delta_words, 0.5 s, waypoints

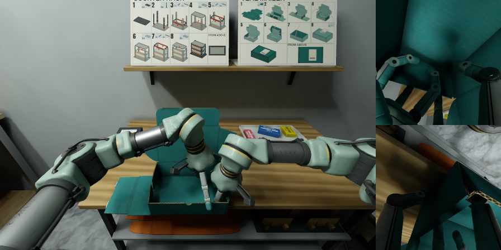R 115 489 363, -4 97 25, -100 -3 -3, 33, tips 0 -25 147, 21 12 146, -21 12 146. L 68 451 389, 29 96 7, -82 21 53, 125, tips 0 36 146, 98 -56 127, -54 -31 145. Base. Head 0 31. Camera 520, 0 52 86, 100 0 0

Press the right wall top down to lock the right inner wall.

R right 1 up 13 near 2 tipaway 0 open 1t500501499i501500501m500500500 L left 45 up 43 near 1 tipnear 2 ccw 1 tipleft 3 close 7t500500500i499500500m507509502 B500500500 E501501
